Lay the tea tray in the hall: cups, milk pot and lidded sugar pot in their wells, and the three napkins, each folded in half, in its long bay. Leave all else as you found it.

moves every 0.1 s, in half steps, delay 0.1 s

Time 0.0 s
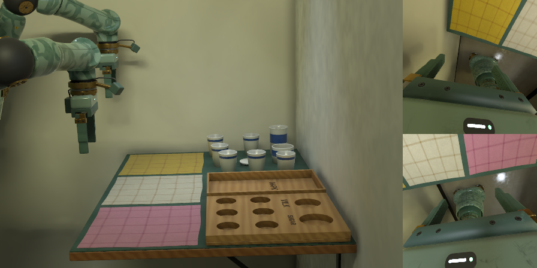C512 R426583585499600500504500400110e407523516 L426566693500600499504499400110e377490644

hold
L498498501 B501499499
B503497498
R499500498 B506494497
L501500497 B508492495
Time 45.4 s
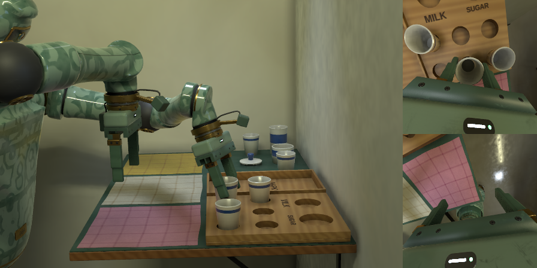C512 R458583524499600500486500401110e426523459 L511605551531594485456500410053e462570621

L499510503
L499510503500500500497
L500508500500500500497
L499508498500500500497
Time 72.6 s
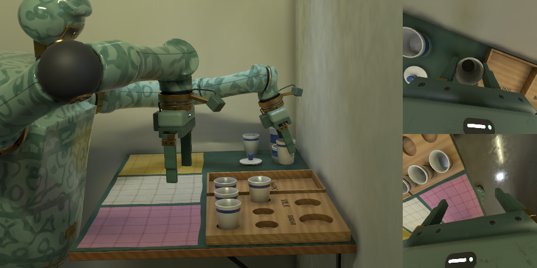C512 R485583519499600500479500402110e449523456 L558600638534594503509500400053e478563672

L495476418500512500497
L495488409500514500497
L494494407500516500497
L492498406500518500497
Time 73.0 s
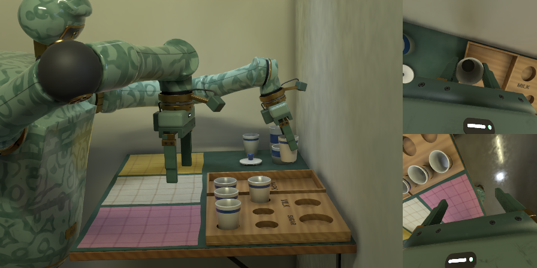C512 R485583519499600500479500402110e449523456 L557597619534594499499500400053e485562664

L491498404500518500500
L494496405500520500500
L494496405500520500497
L494498405499520498500
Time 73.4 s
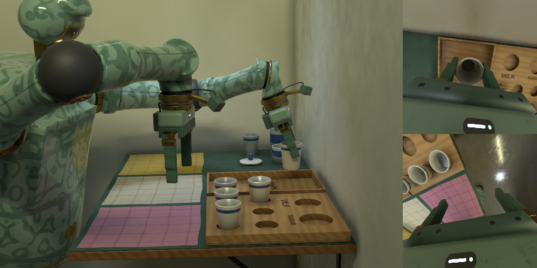C512 R485583519499600500479500402110e449523456 L556597598533594495484500401053e491562652

L494498405499522498500
L493496408500522500500
L492496406500520500500
L494496405499520498500
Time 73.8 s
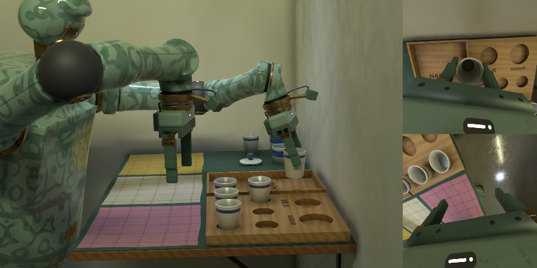C512 R485583519499600500479500402110e449523456 L555596577532594490469500405053e495562639

L492498406499520498497
L490498407500520500500
L484498408500518500500
L472498411499518498497
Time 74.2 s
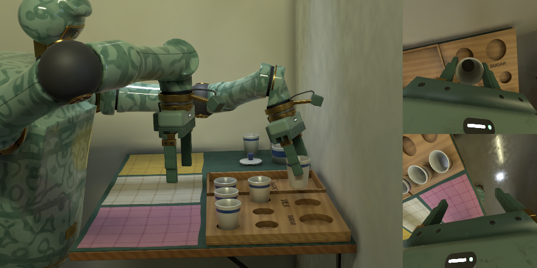C512 R485583519499600500479500402110e449523456 L553596559530594486457500410053e497562627

L460500417499516498497
L446502426500514500497
L439504434500514500497
L439508443500512500497
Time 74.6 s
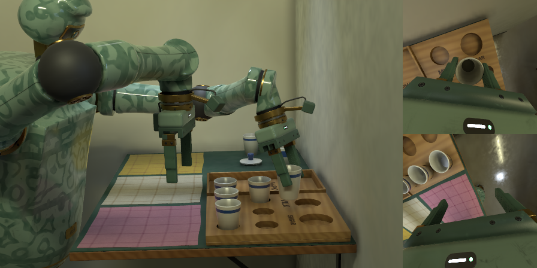C512 R485583519499600500479500402110e449523456 L542597540528594482445500416053e496562613

L441512449500510500497
L451520459498506501497
L465526470498502501497
L481524485500500500497
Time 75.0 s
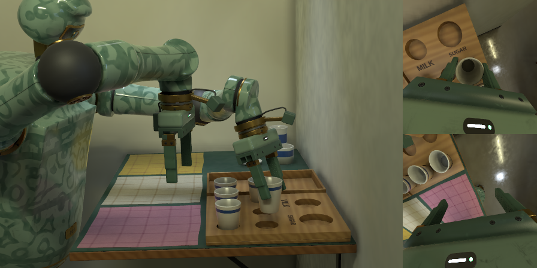C512 R485583519499600500479500402110e449523456 L532602531527594480441500419053e496565609

L490518494500500500497
hold
hold
hold
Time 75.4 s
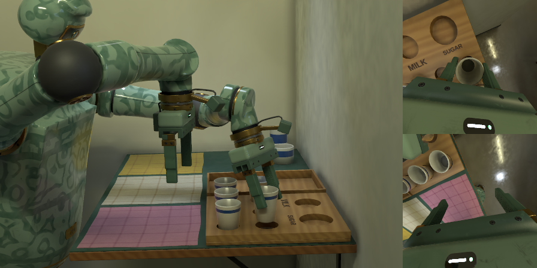C512 R485583519499600500479500402110e449523456 L531604530527594480441500419053e495566608

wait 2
L500502500
L500506500
L501508497500500500497
L501508497500500500497
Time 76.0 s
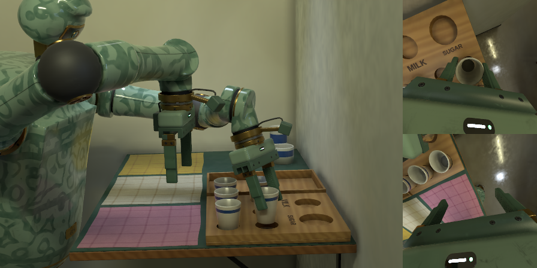C512 R485583519499600500479500402110e449523456 L531605530527594480441500419053e495567608

L502508499500500500497
L500508500499500498497
L498508501499500498497
L498508501500500500497
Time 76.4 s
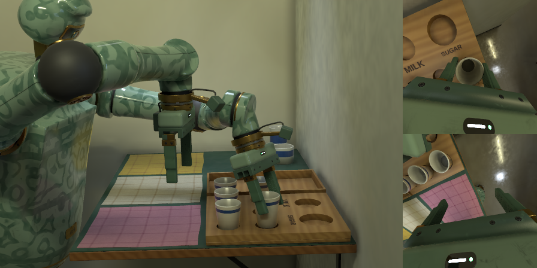C512 R485583519499600500479500402110e449523456 L531608529528594480441500419053e495568608

L500508500500500500497
L500508500500500500497
L498506501500500500497
L498504501500500500497
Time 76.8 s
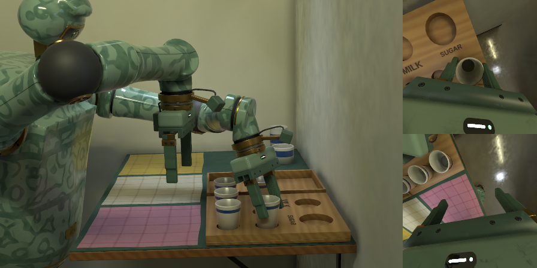C512 R485583519499600500479500402110e449523456 L532609529528594480441500419053e495569608

L498504501500500500497
L500504500500500500497
L500502500500500500497
L498500501500500500497
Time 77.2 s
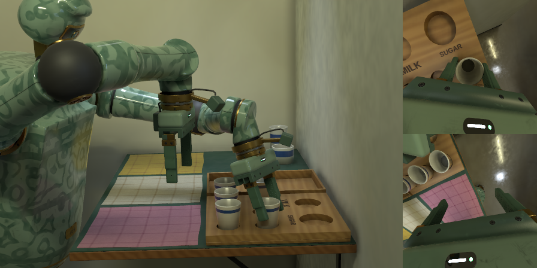C512 R485583519499600500479500402110e449523456 L532611529528594480441500419053e494570608

hold
L498500501
L500502500500500500497
L500502500500500500497
hold
L498500501500500500497
L498500501500500500497
hold
L497502499500500500517
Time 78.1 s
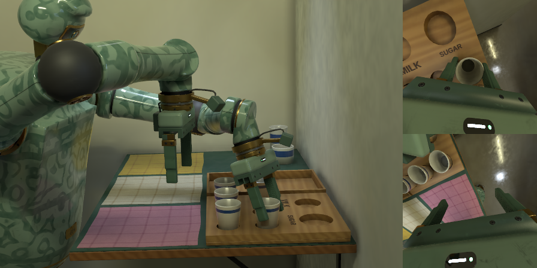C512 R485583519499600500479500402110e449524456 L532611529528594480441500419053e494570608

hold
L500500500
hold
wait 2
L496486502
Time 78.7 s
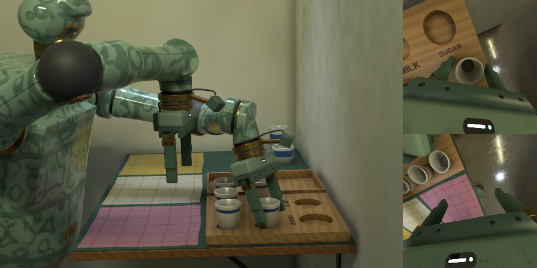C512 R485583519499600500479500402110e449523456 L532611529527594480441500419070e494570608

L495474504
L492460506
L489450510502500499500
L488440521
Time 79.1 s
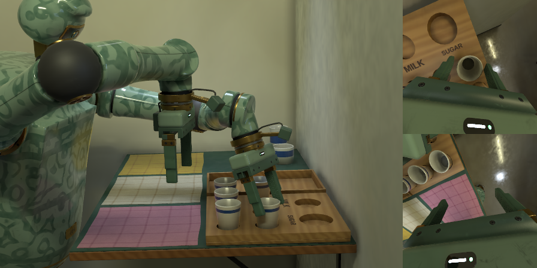C512 R485583519499600500479500402110e449523456 L531606530528594480441500419070e495568609

L489438537500500500504
L494452561500494500500
L498472581501488502500
L500488591501484502500
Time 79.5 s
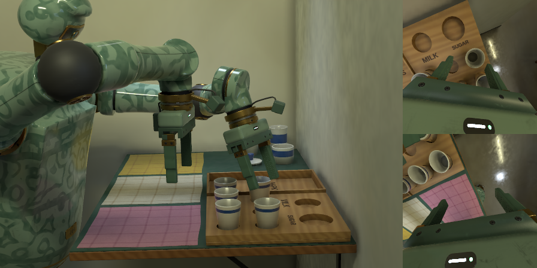C512 R485583519499600500479500402110e449524456 L529594540529594481444500417074e497560621

L504494594500480500500
L504498594500478500500
L502500595501476502500
L502500595501474502500
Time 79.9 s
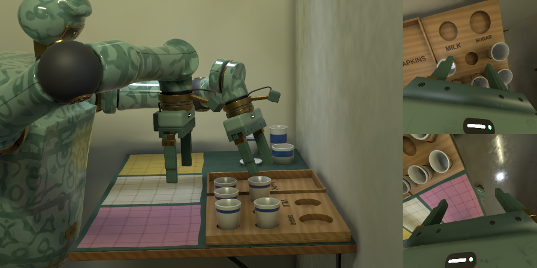C512 R485583519499600500479500402110e449524456 L530592558531594484455500411074e496559634

L503500597501472502500
L504498594501472502500
L504498594500470500500e474496566
L502498595500468500500e471498563
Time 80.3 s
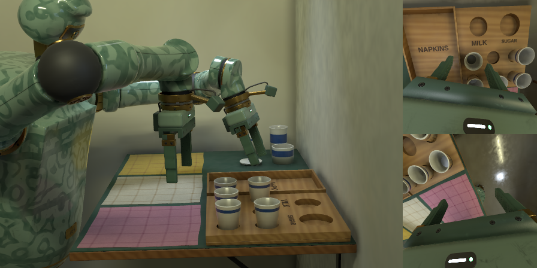C512 R485583519499600500479500402110e449524456 L530592578533594491473500404074e492556650

L503500597501468502500
L502498595500468500500
L501498593500466500500
L501498593501466502500
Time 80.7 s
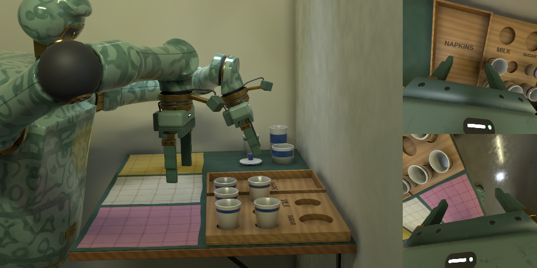C512 R485583519499600500479500402110e449523456 L531592599535594499497500400074e485555664

L504498594501466502500
L504498594502466499500
L501498593502466499500
L501498593500466500500
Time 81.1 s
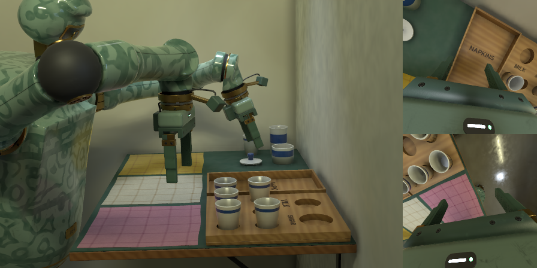C512 R485583519499600500479500402110e449524456 L532592622533594509526500403074e474553678

L501498593500466500500
L501498593500468500500
L501498593500468500500
L501498593500468500500
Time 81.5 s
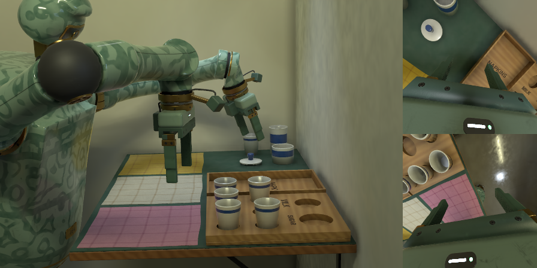C512 R485583519499600500479500402110e449523456 L532591642530594516549500413074e465553685

L501500593502470499500
L501502593502472499500
L503504592500474500500
L503504592500474500500
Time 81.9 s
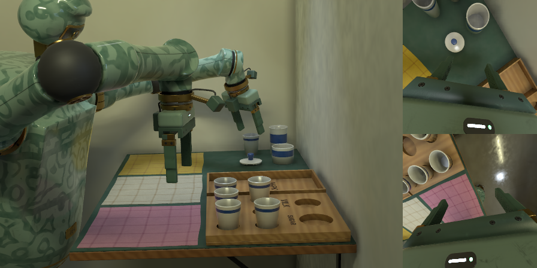C512 R485583519499600500479500402110e449523456 L532592660526594522565500424074e460553689

L503506592500476500500
L504508589502478499500
L504506589502480499500
L504504585502484499500
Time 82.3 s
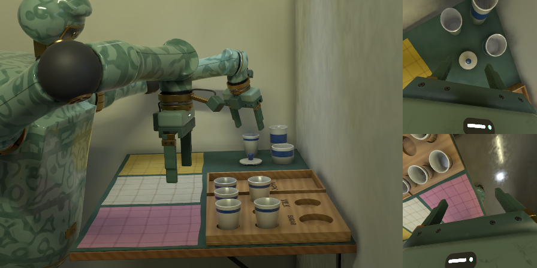C512 R485583519499600500479500402110e449523456 L533594682521594527579500439074e454553692

L502506581500486500500
L502506572
L502504559
L501500539502500499500
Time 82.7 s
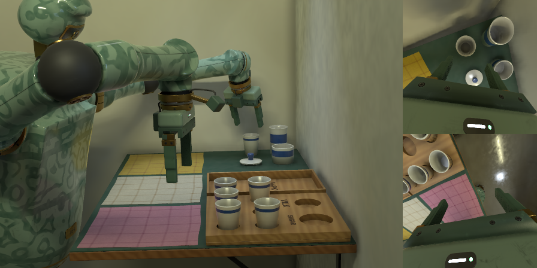C512 R485583519499600500479500402110e449523456 L534595698518594528584500446074e453554692

L501500524
L501500511
hold
hold
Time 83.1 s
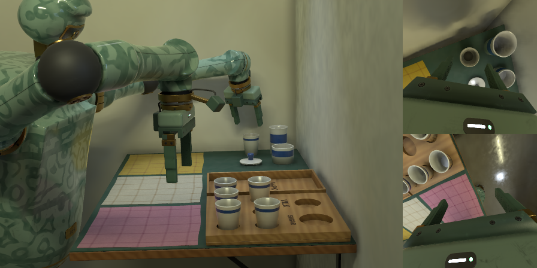C512 R485583519499600500479500402110e449523456 L534595704519594529584500446074e452554693

hold
L500502500
L502508504
L503518505
L504526507
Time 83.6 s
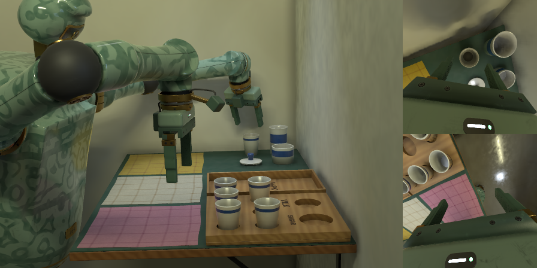C512 R485583519499600500479500402110e449523456 L535597705519594529584500446074e453554692

L504532509
L507534510
L507534510
L506534508
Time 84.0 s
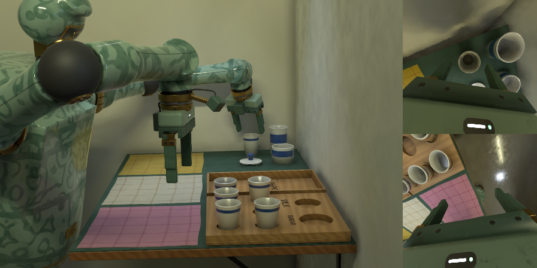C512 R485583519499600500479500402110e449523456 L536603706519594529584500446074e453555692

L504532509
L504528509
L504520507
L502512504
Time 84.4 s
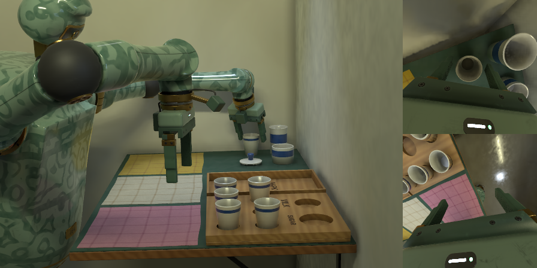C512 R485583519499600500479500402110e449523456 L537610708519594529584500446074e455557691

hold
hold
L499500498500500500497
L500500500500500500497
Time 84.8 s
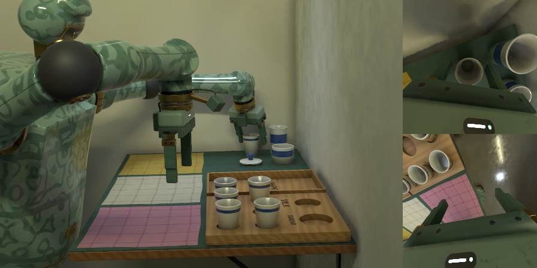C512 R485583519499600500479500402110e449523456 L537612709519594529584500446074e455557691

L500498500500500500497
hold
L497498499499500498497
hold
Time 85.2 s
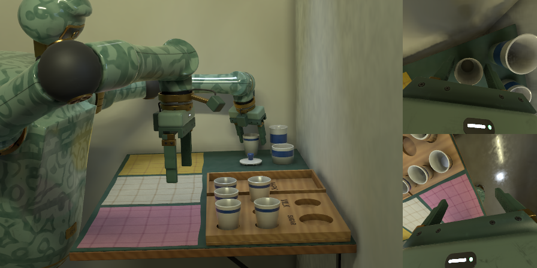C512 R485583519499600500479500402110e449523456 L538612709519594529584500446068e455557691

L498500501500500500497
hold
L500498500500500500497
hold
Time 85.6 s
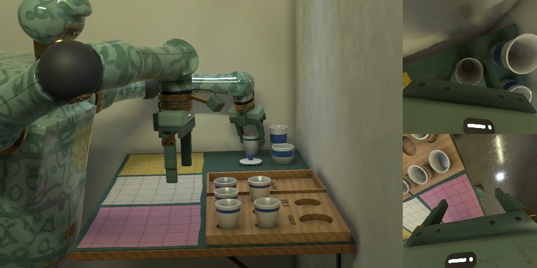C512 R485583519499600500479500402110e449523456 L537612709519594529584500446059e455557691

L499498498500500500497
hold
L498500501500500500497
hold
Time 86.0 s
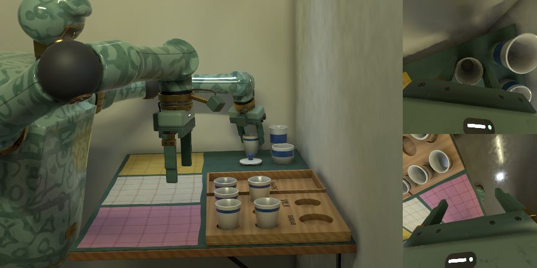C512 R485583519499600500479500402110e449523456 L537612709519594529584500446054e455557691

L498498501500500500497
hold
L500498500500500500497
L500498500500500500497
L499498498500500500497
L499498498500500500497
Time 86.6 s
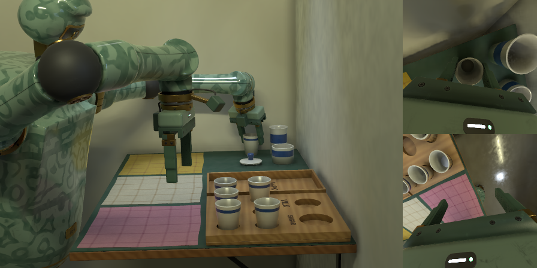C512 R485583519499600500479500402110e449523456 L537612709519594529584500446053e455557691

L498498501500500500497
L498498501500500500497
L498492501500500500497
L499482498500500500497
L499466498500500500497
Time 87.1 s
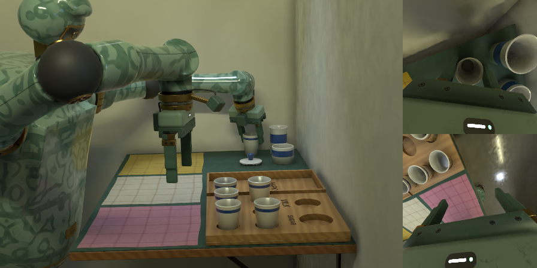C512 R485583519499600500479500402110e449523456 L537611709519594529584500446053e455557691

L498452496500500500497
L495444485500504500497
L494442465500508500497
L489454441500514500497
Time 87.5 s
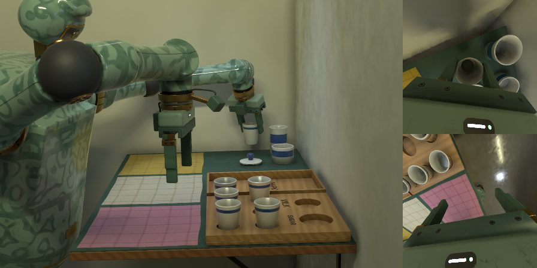C512 R485583519499600500479500402110e449523456 L537599705520594528582500443053e454555692

L487468424500518500497
L486478413500520500497
L486484409500522500500
L486488407500524500500
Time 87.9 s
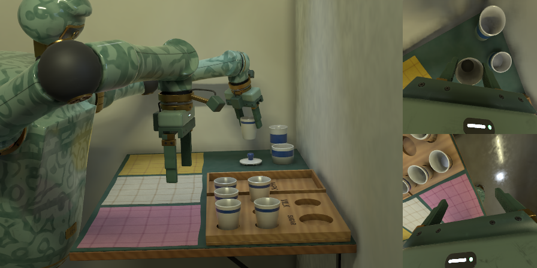C512 R485583519499600500479500402110e449523456 L535594690523594526574500433053e453554692

L486490407498526501500e505494497
L488490408498528501500e513494494
L492490406500530500497e520496490
L495492404500530500500
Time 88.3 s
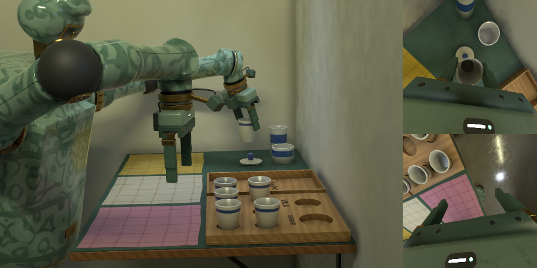C512 R485583519499600500479500402110e449523456 L532592670528594521560500420053e454553692

L499492407498532501500
L502492408499532503500
L503492407500532500497
L503494405500534500497
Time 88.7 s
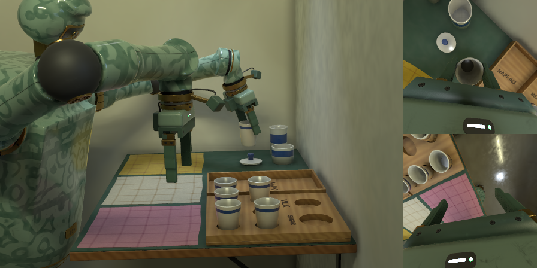C512 R485583519499600500479500402110e449523456 L533591647532594513536500407053e462554687

L503494405500534500500
L503492405500534500497
L502492408500534500497
L502492408500534500497
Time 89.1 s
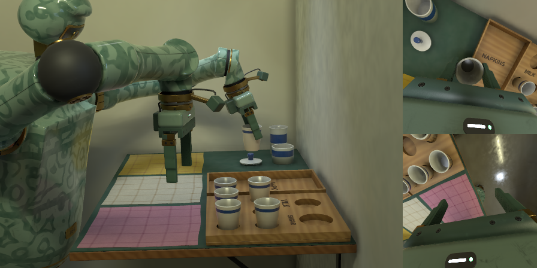C512 R485583519499600500479500402110e449523456 L534589626534594505511501401053e472554679

L502492408498534501497
L503494407498534501500
L501494406499532498497
L501494406499532498497
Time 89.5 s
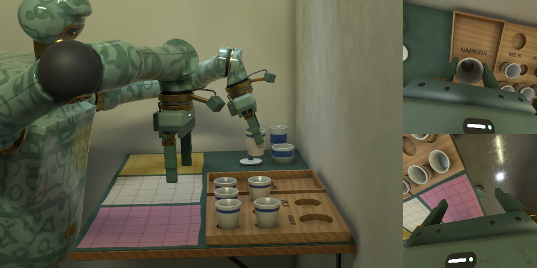C512 R485583519499600500479500402110e449523456 L534588608534594496488500401053e479554672

L500492409500532500500
L499494407500530500497
L498494405500528500497
L495496409499528498500
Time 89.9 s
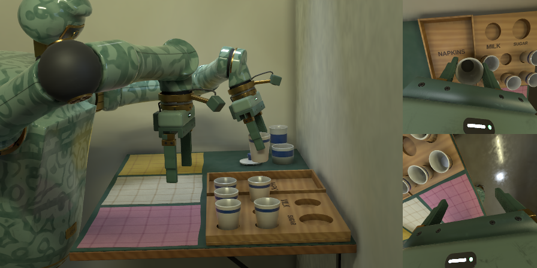C512 R485583519499600500479500402110e449523456 L535587585531594488463500407053e490555655

L494498410499528498500
L491500409500524500500
L490502407500522500497
L489508410499522498500
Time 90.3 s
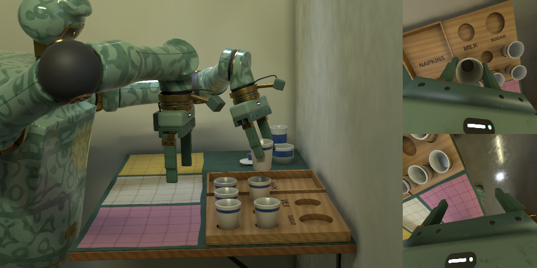C512 R485583519499600500479500402110e449523456 L533588565529594483447501416053e495555640

L491518418499520498500
L494536438497514499500
L496554460498510501500
L497556481500506500500
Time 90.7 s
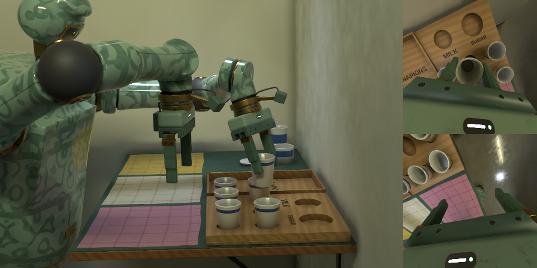C512 R485583518499600500479500402110e449523456 L532594552527594479438500422053e497558631

L498548496
L498536501
L498522501
L498508501
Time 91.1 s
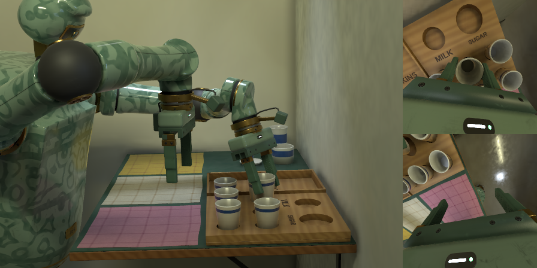C512 R485583519499600500479500402110e449523456 L532604550526594479436500423053e496566629

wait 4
L498498501500500500497
L499498503500500500497
L499498503500500500497
L498498501500500500497
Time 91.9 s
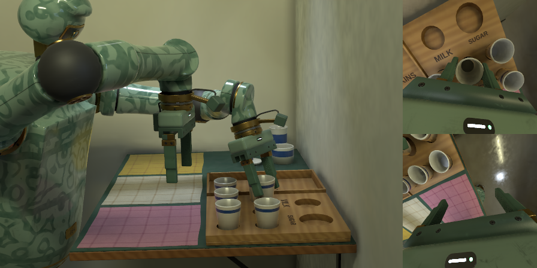C512 R485583519499600500479500402110e449523456 L532604550526594479436500423053e496566629

L500498500500500500497
L500498500499500498497
L498498501499500498497
L498498501500500500497
L497498499500500500497
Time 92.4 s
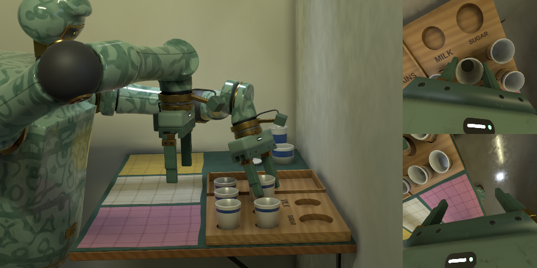C512 R485583519499600500479500402110e449523456 L532604550527594478436500423053e496566630

L497498499500500500497
hold
L500502500500500500497
L499506498500500500497
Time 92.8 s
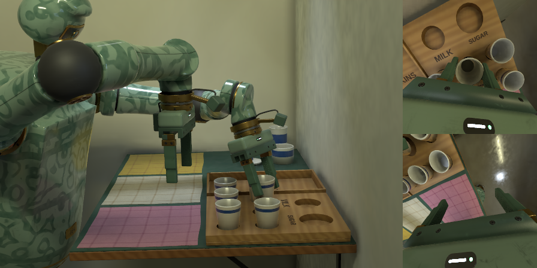C512 R485583519499600500479500402110e449523456 L532604550527594478436500423053e496566630

L498508496500500500497
L497506495
L496506495500500500497
L497508499500500500497
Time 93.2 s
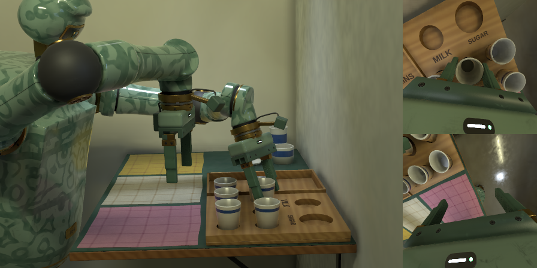C512 R485583519499600500479500402110e449523456 L532606549527594478436500423053e496567629

L498508501500500500497
L500508500500500500497
L497508499500500500497
L497508499500500500497
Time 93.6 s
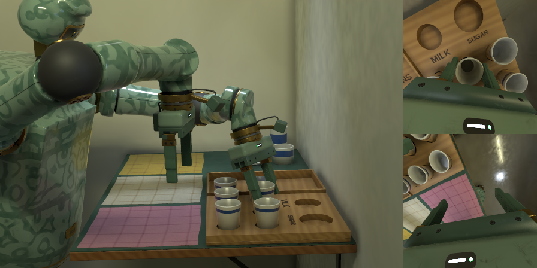C512 R485583519499600500479500402110e449523456 L532608549526594479436500423053e496569629

L498506501
L500504500500500500497
L500504500500500500497
L498502501500500500497
